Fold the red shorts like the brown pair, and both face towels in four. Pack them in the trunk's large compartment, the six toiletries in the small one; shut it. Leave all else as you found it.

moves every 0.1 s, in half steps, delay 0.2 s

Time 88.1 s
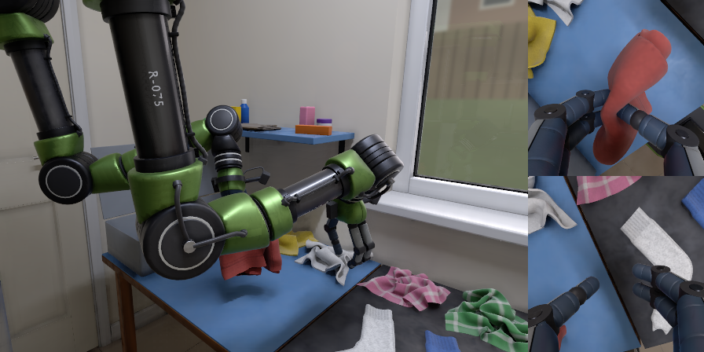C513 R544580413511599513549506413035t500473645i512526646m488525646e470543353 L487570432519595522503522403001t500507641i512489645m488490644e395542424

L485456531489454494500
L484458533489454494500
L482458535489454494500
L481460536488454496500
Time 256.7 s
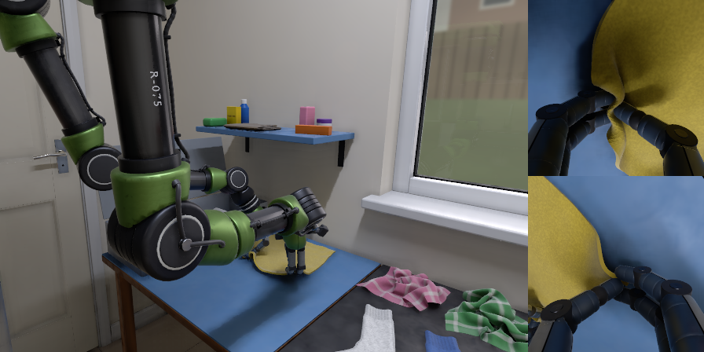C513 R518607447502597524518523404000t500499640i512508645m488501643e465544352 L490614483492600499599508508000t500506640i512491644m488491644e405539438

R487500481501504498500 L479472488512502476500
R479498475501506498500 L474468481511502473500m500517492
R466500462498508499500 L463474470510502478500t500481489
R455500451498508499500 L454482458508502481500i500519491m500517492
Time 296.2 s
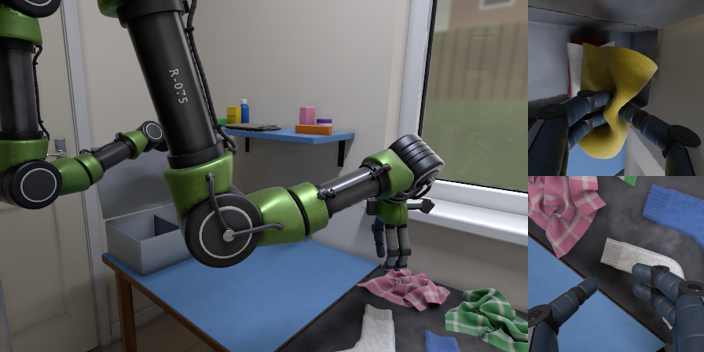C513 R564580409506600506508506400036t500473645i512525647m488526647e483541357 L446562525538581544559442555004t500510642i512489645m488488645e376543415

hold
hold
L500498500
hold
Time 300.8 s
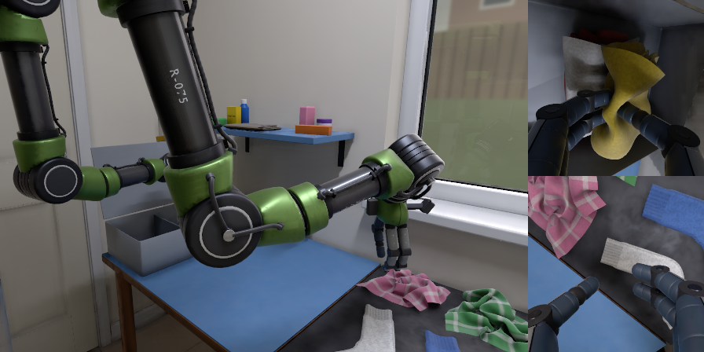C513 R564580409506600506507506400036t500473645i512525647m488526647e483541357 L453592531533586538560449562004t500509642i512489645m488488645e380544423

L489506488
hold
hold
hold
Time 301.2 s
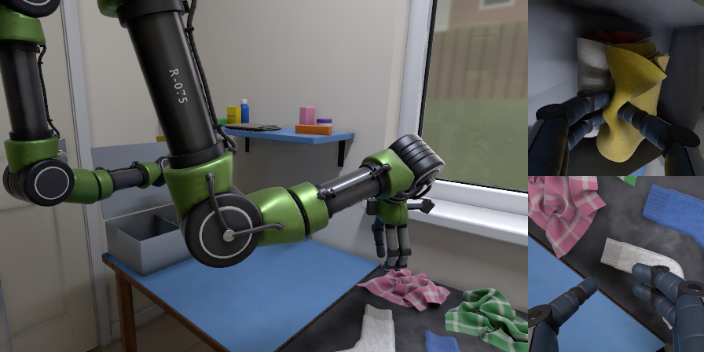C513 R564580409506600506507506400036t500473645i512525647m488526647e483541357 L450594528533586538560450562004t500509642i512489645m488488645e379544421

L495502496
L494506495
L492508494t500478488
L492510494499500502500
hold
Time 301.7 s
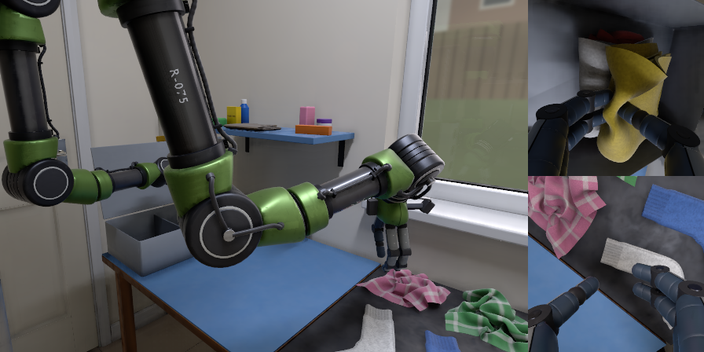C513 R564580409506600506507506400036t500473645i512525647m488526647e483541357 L450594528533586538560450562004t500509642i512489645m488488645e379544420

L495504496
hold
L497500497
hold
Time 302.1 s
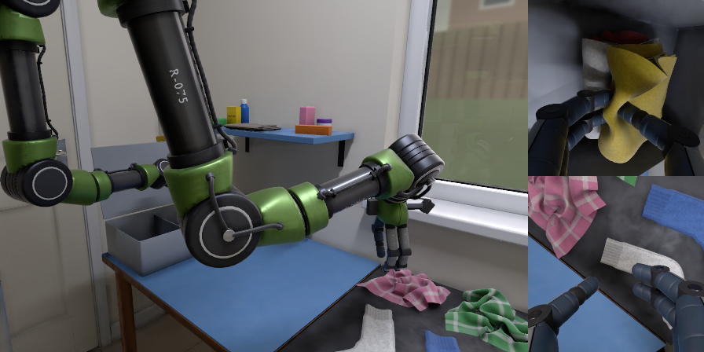C513 R564580409506600506507506400036t500473645i512525647m488526647e483541357 L449595527533587538561450562004t500509642i512489646m488488645e378544420

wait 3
Lt500485493i500514493m500514494
L498496496496500502500t500505501i500496499m500497499
L495494493492500507500t500510503i500493501m500494501
L492492491490500510500t500520504i500484501m500485501
L489492491487498513500t500524503i500479501m500480501
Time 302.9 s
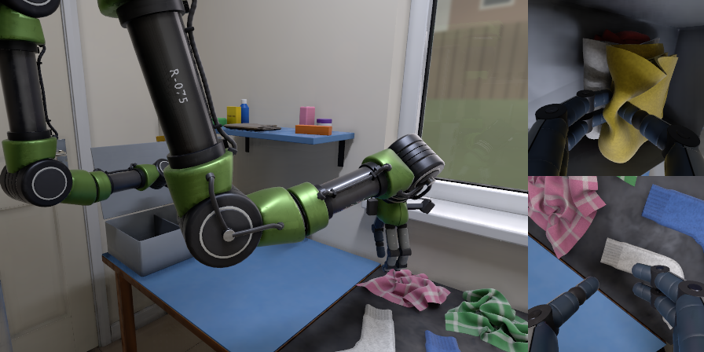C513 R564580409506600506507506400036t500473645i512525647m488526647e483541357 L449596527532587537561451562006t500510642i512487646m488487646e378544420

L489492491488498511500t500518501i500485500m500485500
L491492492490498510500t500507500i500493500m500493500
L494494495492500507500t500499500m500499500
L497494497t500497500i500501500m500501500
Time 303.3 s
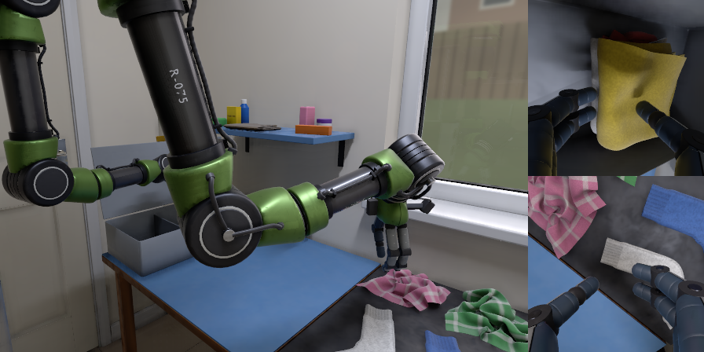C513 R564580409506600506507506400036t500473645i512525647m488526647e483541357 L448595525527591531563459566050t500535646i512468647m488468646e379544421

hold
Li500501500m500501500
hold
hold
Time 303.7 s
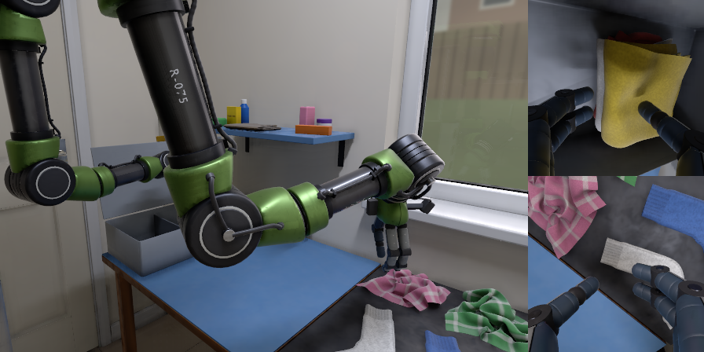C513 R564580409506600506507506400036t500473645i512525647m488526647e483541357 L447594525525593529564462567047t500532646i512468647m488468646e379544422

R498494499 L498496499
R498482499e500484500 L498484499e502484501
R498464499e500466500 L498466499e502466501
R498446499e502450501 L498446499e500450500
R498432499e503444503 L497432497e500444500
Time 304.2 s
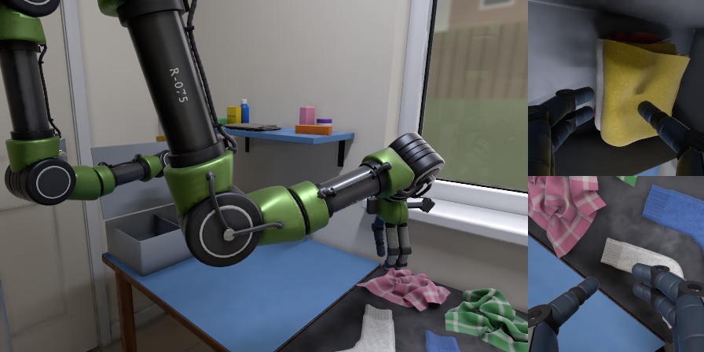C513 R564578409506600506507506400036t500473645i512525647m488526647e483539357 L447592525525593529564462567047t500532646i512469647m488469646e379542422

R498434499e502442501 L497434497e500444500
R498436499e502442501 L498436499e502444501
R498442499e502442501 L498442499e502442501
R498440499e502442501 L500440500e502442501
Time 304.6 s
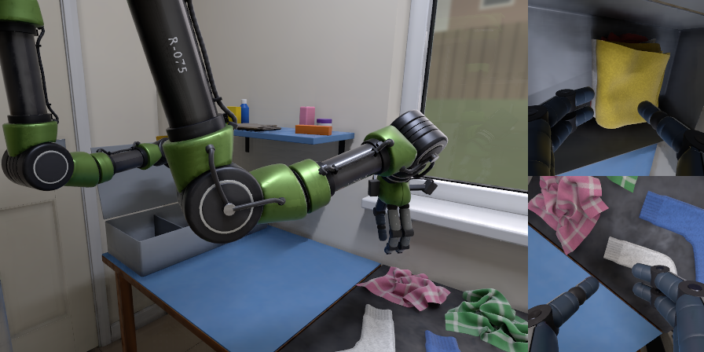C513 R564568409506600506507506400036t500473645i512525647m488526647e483531357 L447582524525593528564462567047t500532646i512469647m488469646e379533422

R498444499e500442500 L498444499e502442501
R498452499e498442499 L498452499e502442501
Re498458499 Le502458501
L498484499
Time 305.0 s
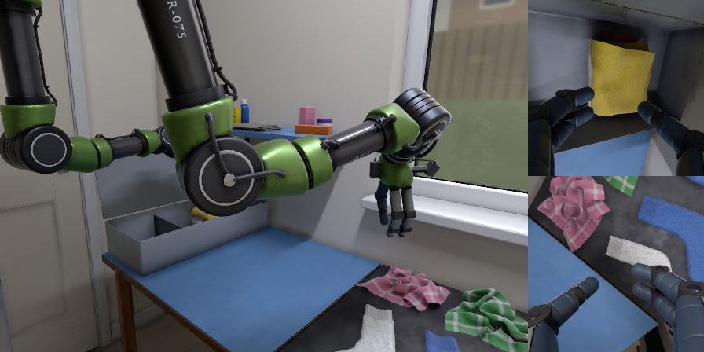C513 R564559409506600506507506400036t500473645i512525647m488526647e483522357 L447573525525593529564462567047t500532646i512469647m488469646e379524422

hold
R497496500
hold
hold
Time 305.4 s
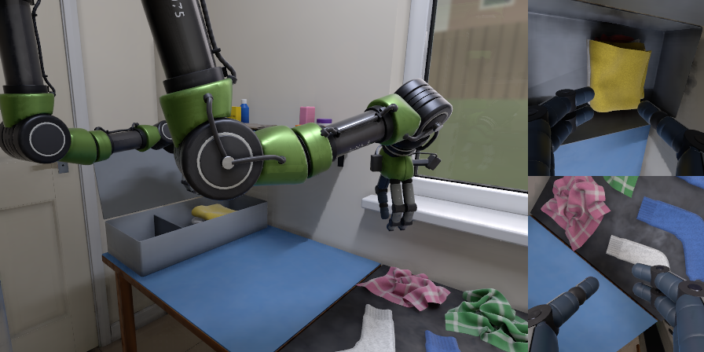C513 R564558409506600506508506400036t500473645i512525647m488526647e483519357 L447572525525593529564462567047t500532646i512469647m488469646e379521422

hold
R488472508504492495500t500499500i500502500m500501500 L491478482506510499500t500501500i500499500m500499500
R478448521506484492500t500498500i500503500m500502500 L484456466512518502500t500502500i500498500m500498500
R470428530509476489500 L481436454516528503500
R465420533509472486500t500498500m500502500 L484426451519532502500t500502500i500498500m500498500
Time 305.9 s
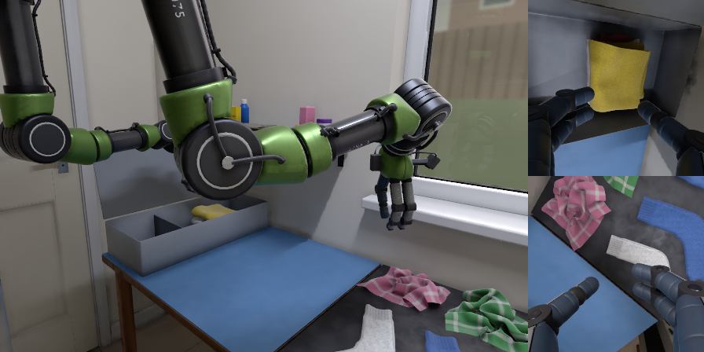C513 R563556410507600507509507401036t500472645i512526647m488526647e482519357 L447570524525592529566462565047t500533646i512469647m488468646e378521420

R464418535510472485500 L490424456519536505500
R465418536510474485500i500501500m500502500 L497424459521538506500t500502500i500498500m500498500
R465420536510476485500m500501500 L503424461521540509500
R467422535508476484500t500499500i500501500m500501500 L507424462521542512500t500502500i500498500m500498500
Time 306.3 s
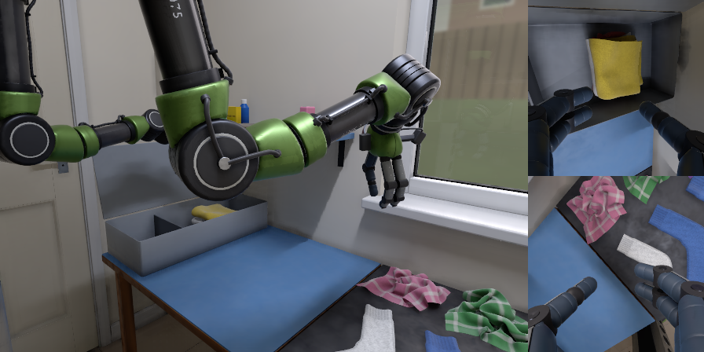C513 R558544415513598513524510403041t500470645i512528647m488528647e481519358 L445559516528590533576458549051t500535646i512467647m488467646e374521413

R468424533510476482500m500501500 L511424465521544512500
R466424532510476482500t500499500i500501500 L513424464521544512500t500502500i500498500m500498500
R466424532510476482500t500499500m500501500 L515424466521544512500
R467424535510476482500t500499500i500502500m500501500 L518424465521546512500t500502500i500498500m500498500
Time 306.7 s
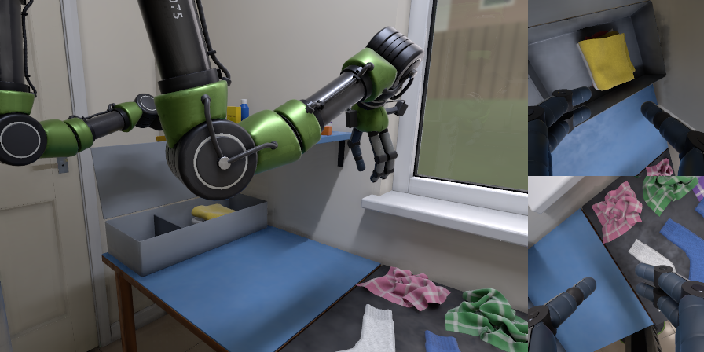C513 R553532421519596520537512408042t500470645i512529647m488529647e480519358 L447548511531588537588459525054t500536646i512465646m488465646e373520411

R467426538510474482500i500501500m500501500 L521424468523546513500
R466426542510474482500 L525422469521546515500i500498500m500498500
R466428545507476482500 L530422473520546516500t500501500
R467428548504478483500t500499500i500501500m500501500 L535422477519544518500t500501500i500498500
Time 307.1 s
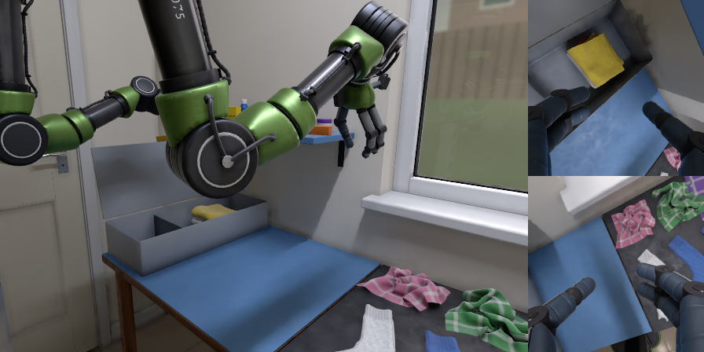C513 R548520427525592528550512415044t500469645i512530647m488530647e481519360 L450536506534585540593464498058t500538646i512464646m488463646e374521413

R468430552504478483500 L539422480518544519500
R471432554503480484500 L542424483518542519500t500502500m500498500
R473436555503480484500 L547424487516542518500i500499500
R476438555503480484500t500499500i500501500m500501500 L549428488516540518500i500499500
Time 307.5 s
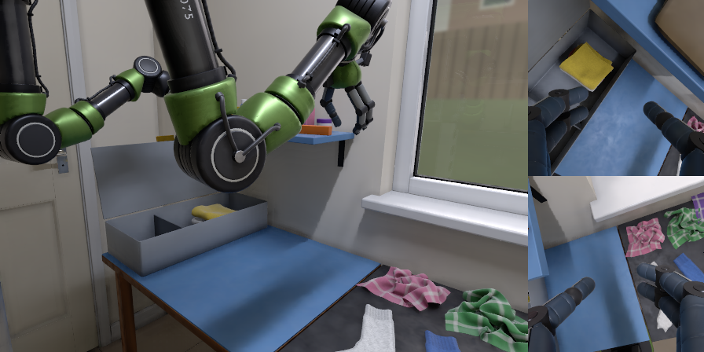C513 R544511434530589534560510421045t500468645i512531647m488531647e483518363 L455525503534585540593474476060t500539646i512462646m488462646e378521419

R477440556503480484500 L549430491515538517500
R479444555503482484500 L549432493515536517500t500501500i500498500
R480448553501484486500 L548436495513534516500i500499500
R482454547502486488500 L544442497511532514500
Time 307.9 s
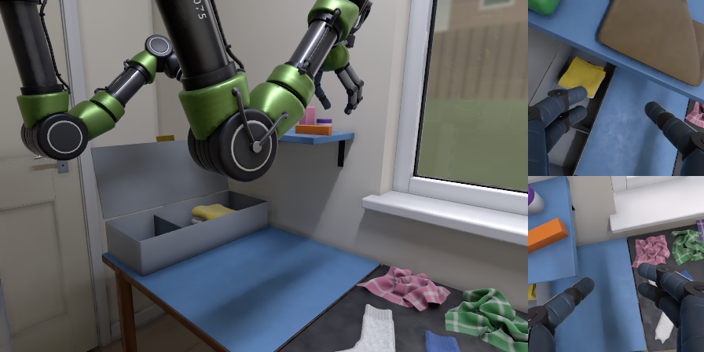C513 R540501443534586538569505428047t500468645i512531647m488531647e487515370 L462514501535585541588486454062t500540646i512461646m488461646e386520431

R487466536502490491500 L531460497508522509500
hold
R495490506501496498500 L505490497
hold
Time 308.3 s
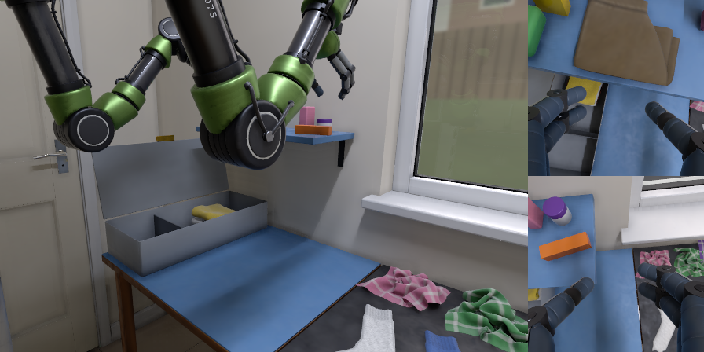C513 R538494451536583542575501434047t500467645i512532647m488531647e490513376 L470505501535585540579497439063t500541646i512460646m488461646e396517441

hold
hold
B500501500
B498508500
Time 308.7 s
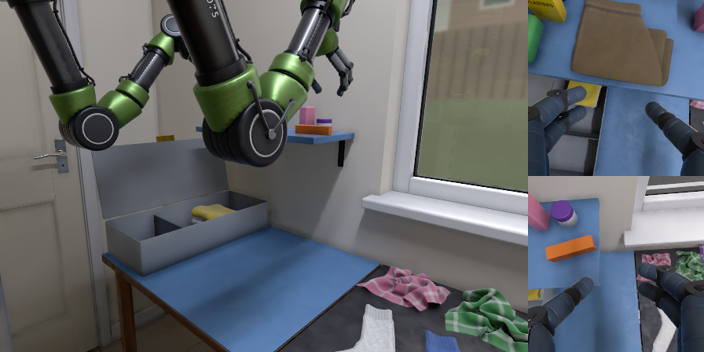C513 R537492452536583543576500435047t500467645i512532647m488531647e491512377 L471504501535585540578498437063t500541646i512460646m488461646e397517442

R498500499 B496520500
L493498502500500500500 B493535499
B490547499
L484500507 B488555500
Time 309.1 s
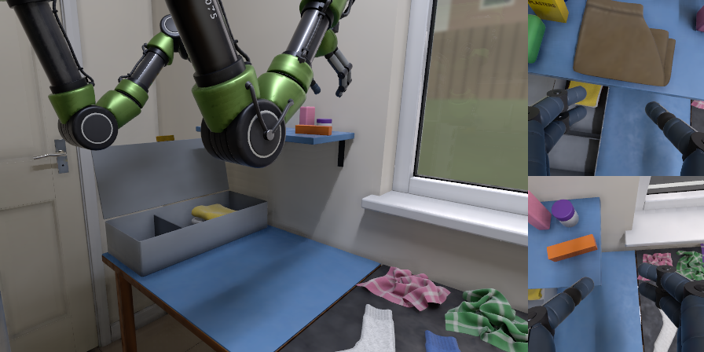C513 R536493453536583543576501435047t500467645i512532647m488531647e488512379 L469504502534585540578498437063t500541646i512460646m488461646e394517444

B487558500
B488556499
B490550499
B492539500
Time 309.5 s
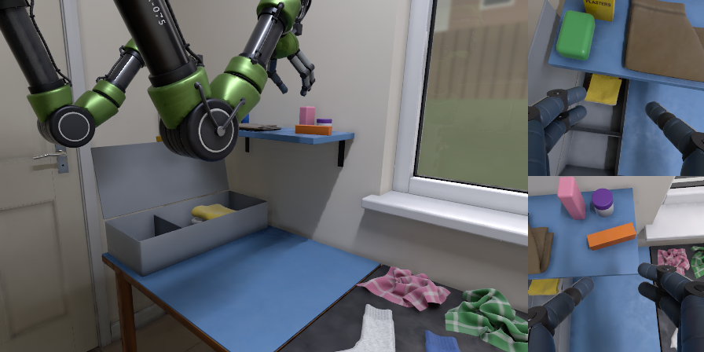C513 R511492466536583543576500435047t500467645i512532647m488531647e463512392 L444504515535585540578498437063t500541646i512460646m488461646e369517458

B494525500
B498511500
hold
hold
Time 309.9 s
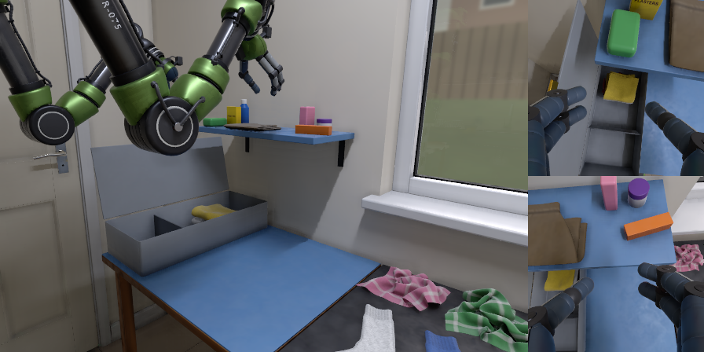C513 R498492473537583542576500435047t500467645i512532647m488531647e453512398 L432504522535585540578497437063t500541646i512460646m488461646e359517464

hold
hold
hold
L492498501
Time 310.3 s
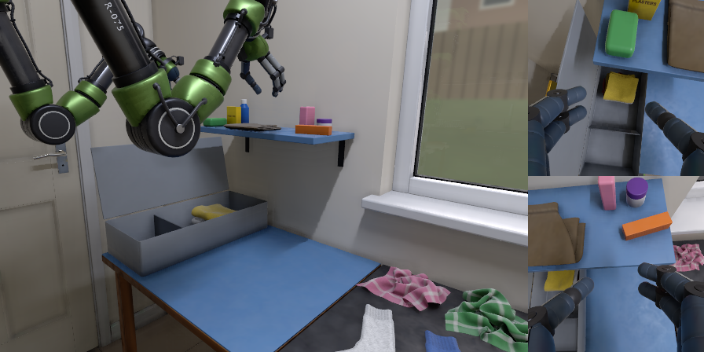C513 R500493472536583543576501435047t500467645i512532647m488531647e453512398 L434504522534585540578498437063t500541646i512460646m488461646e359517464

hold
hold
hold
hold
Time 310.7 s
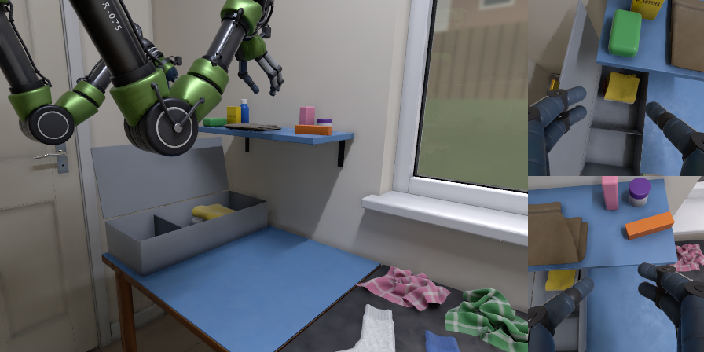C513 R499492473536583543576500435047t500467645i512532647m488531647e453512398 L432504522535585540578498437063t500541646i512460646m488461646e359517464

hold
hold
hold
R518496522499500502500 L513496516496500505500
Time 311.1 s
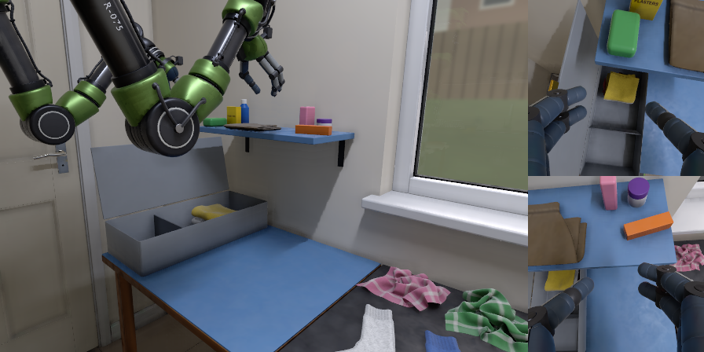C513 R500493472536583543576500435047t500467645i512532647m488531647e453512398 L433504522535585540578498437063t500541646i512460646m488461646e359517464

R540494545497500503500 L529492531492502509500t500501500i500499500m500499500
R563492572495500503500 L545490549486504514500
R575494586493500505500t500501500i500499500m500499500 L555492560483504517500m500498500
R578494594493500505500 L558494565482504519500i500499500
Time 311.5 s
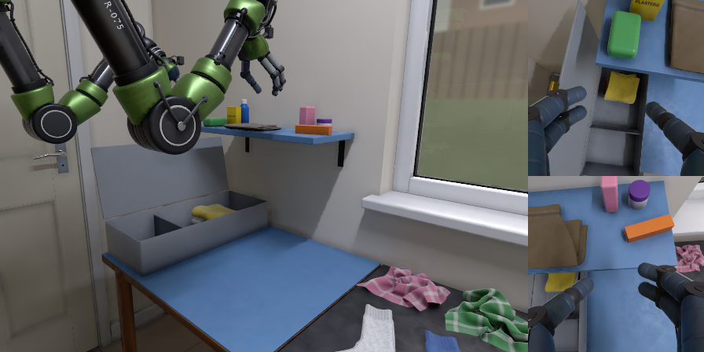C513 R502492476536584542576501435047t500467645i512532647m488531647e457509403 L435503524533587538577498437064t500541646i512460646m488461646e364514469

R579496597493500505500 L558494565482504519500
R578500594493500505500 L555498562481504521500
R576506590493500505500 L555502560478504521500
R571516583493500505500 L552510557477504522500
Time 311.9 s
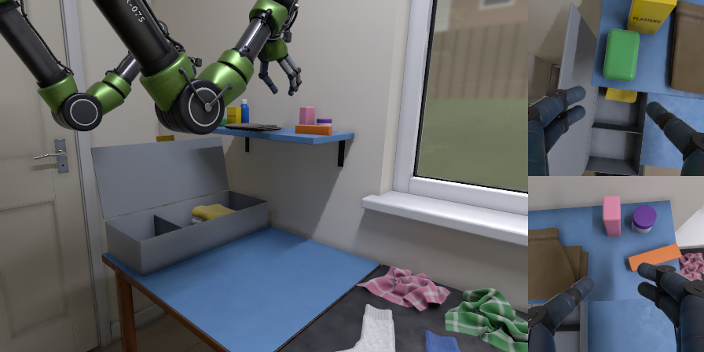C513 R515492492533586538576500435046t500468645i512531647m488531647e466500413 L444503535524593528576500435065t500542646i512460646m488459646e375506482

R563522574495500503500 L547514550478502521500
R544520554497500503500 L532512534486502514500
L516506518
hold
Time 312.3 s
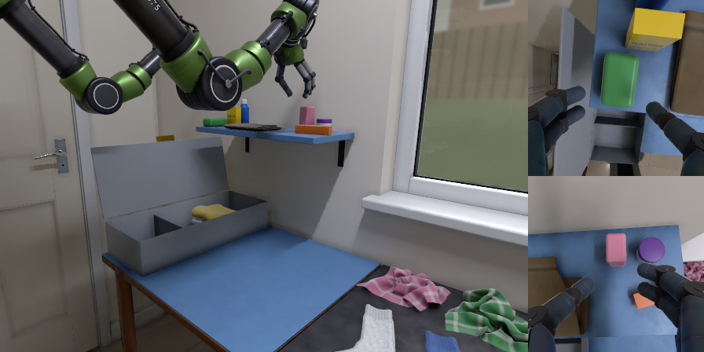C513 R526495505530589535576500435046t500468645i512531647m488531647e472490421 L452505544513598515575500434065t500542646i512460646m488459646e384495492

L497496497500500500500
hold
hold
R509510505499504502500 L506514502497500503500m500501500
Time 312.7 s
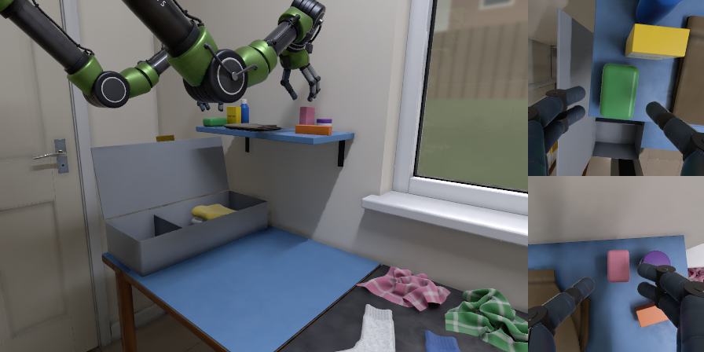C513 R528496508530589535576500435046t500468645i512531647m488531647e473489422 L453506545511598513575500433065t500542646i512460646m488459646e384494493

R517522511499506504500i500499500m500499500 L512526504493500505500t500499500i500501500
R521532515499508504500t500501500 L512538504492500507500t500496499i500503500m500503500
R520538514499506504500t500500501 L510540503492500507500t500498500
R514540511500504503500t500504499i500496499m500496499 L504540501492500507500t500493499i500505500m500506500
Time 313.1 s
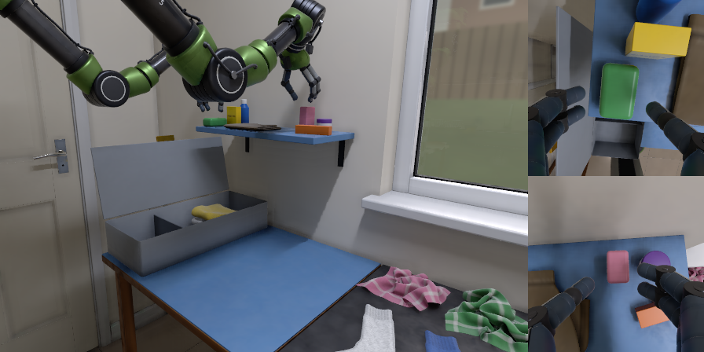C513 R529498509529590534575501433045t500468645i512531647m488530647e474488422 L454508546510599511575500433065t500541646i512460646m488460646e385493493

R511540509t500501500i500499500m500499500 L500536500493500505500t500500501i500501500m500501500
R506530505t500501500 L498526499496500505500t500501500
hold
L498506499
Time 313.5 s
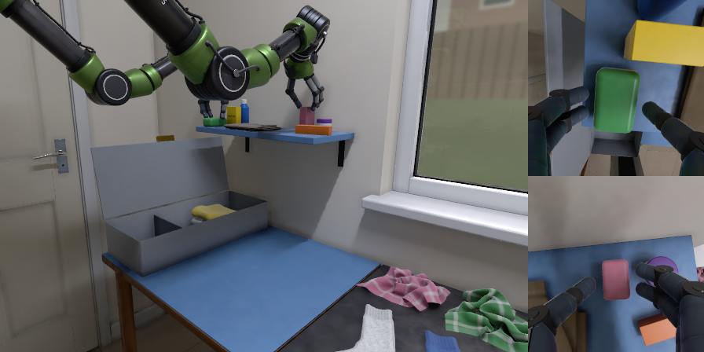C513 R532504511528590533573502432041t500470645i512529647m488528646e474488422 L455514546506600507575500433057t500537645i512463646m488463646e386492494

hold
R497498497
hold
hold
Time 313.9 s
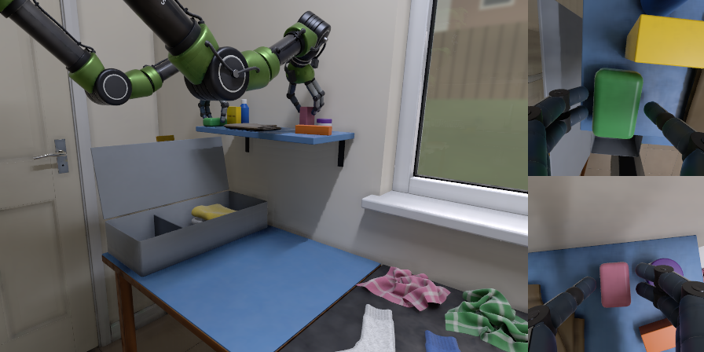C513 R532506511528590533573502432042t500470646i512529647m488529647e474488422 L455516546505600507575500433060t500539645i512463646m488462646e386492494

hold
L497498497
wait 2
Rt500504500i500495500m500496500 Lt500496500i500504500m500504500
Rt500505500m500495500 Lt500495500i500505500m500505500
Rt500505500i500495500m500495500
Rt500505500i500494500m500495500 Lt500495500i500505500m500505500
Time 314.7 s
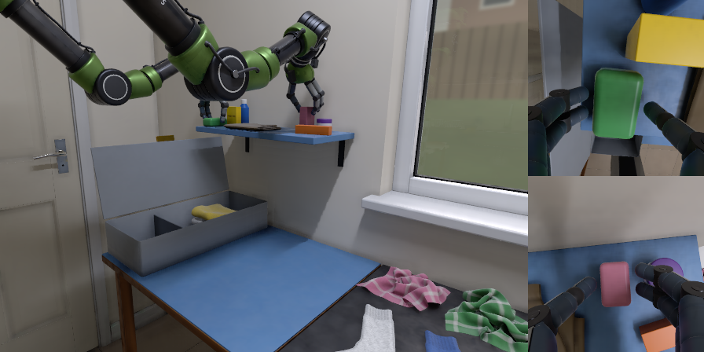C513 R532506511528590533573502432037t500472646i512526647m488526647e474488422 L455516546505600507575500433055t500537645i512465646m488465646e386492494

Rt500505500i500495500m500495500 Lt500495500i500505500m500505500
Rt500505500i500494500m500495500 Lt500495500i500505500
Rt500501500i500499500m500495500 Lt500499500i500501500m500500501
Rt500504499i500497499m500498499 Lt500494499i500504499m500504499
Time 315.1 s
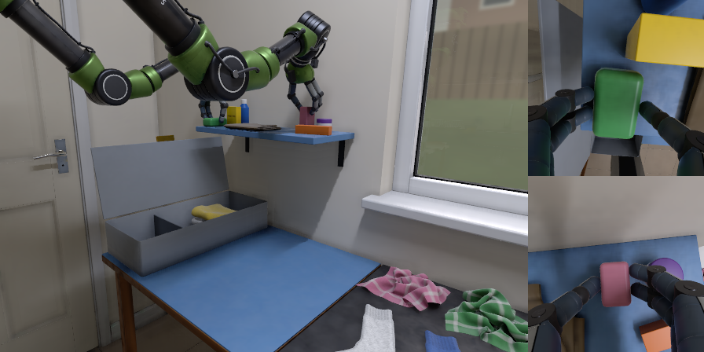C513 R532506511529590533573502432028t500477646i512522647m488522647e474488422 L455516546505600507575500433048t500533645i512469647m488468646e386492494

Rt500510496i500492497m500493497 Lt500487497i500509498m500509498
Rt500516494i500488496m500489496 Lt500483495i500513497m500513497
Rt500517494i500487496m500488496
Lt500484496i500514497m500514497
hold
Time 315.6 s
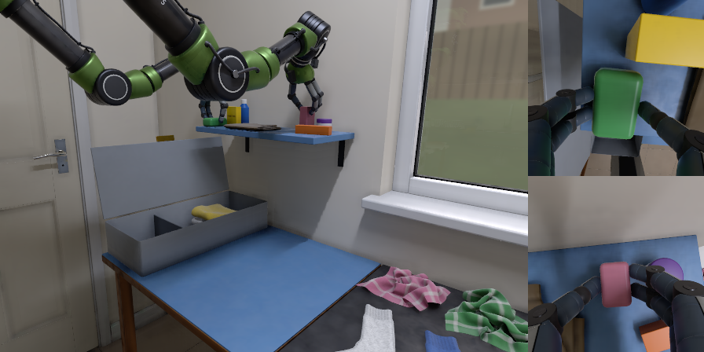C513 R532506511528590533573502432025t500479645i512521647m488521646e474488422 L455516546505600507575500433045t500531645i512469646m488469646e386492494

hold
R492472491t500515495 L490480490505500494500
R482448481501500498500 L480464476513500487500
R460434460503500497500 L459456452521500481500
R438438440504500495500 L439462425526500477500
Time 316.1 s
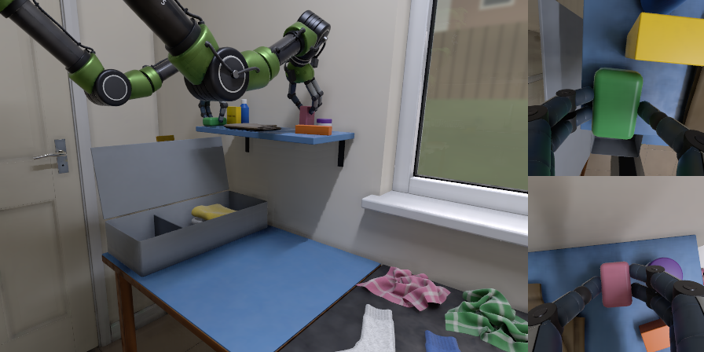C513 R532503511529590533573502432025t500479645i512521647m488521646e474488422 L455514546508599509575500433045t500531645i512469646m488469646e385494493

R418454421507500495500 L424474403527500476500
R406468409508500493500 L419488391527502476500
R398488400507500495500 L423512389522504482500
R395502395505500494500 L430538389517508488500
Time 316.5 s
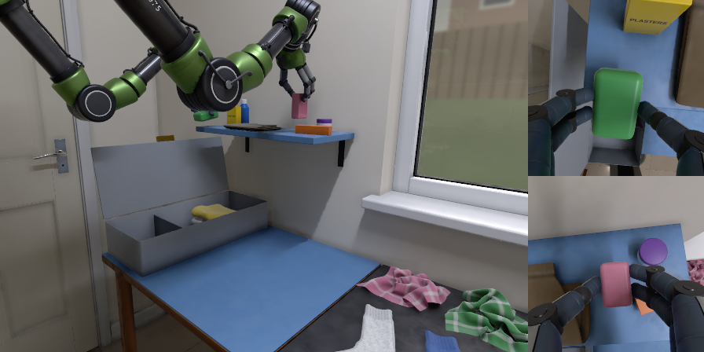C513 R523495502531588535573502432025t500479645i512521647m488521646e470493419 L447509535518596522575501434045t500531645i512469646m488469646e378503484

R396514396505500494500 L437562393512510492500
R401522400504500495500 L442580397509512495500
R411532410504502498500 L440590403504512501500
R421538423502506501500 L440596405499514507500
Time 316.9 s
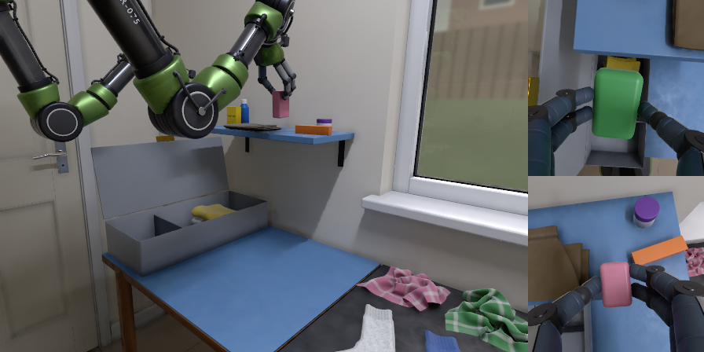C513 R506496484534585539573502432025t500479645i512521647m488521646e457508405 L436517516527591531572502430045t500531645i512469646m488469646e360517462

R432550435 L439602410494514511500
R443560444499508502500 L439610413491514511500
R449572449499508502500 L441616417490514512500
R451578453499508502500 L443618421490514512500
